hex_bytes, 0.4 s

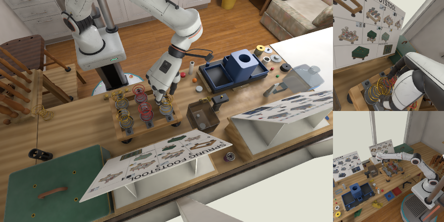R -16 575 368, -4 100 -1, -65 -3 -76, 36, tips 22 27 177, 21 104 178, 9 64 89, -15 61 79, -31 60 72. Base. Camera 798, -2 89 46, 100 2 0

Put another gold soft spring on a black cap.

8077F18A9800800800D8E800800800800800800800800800800800800800800800800800800
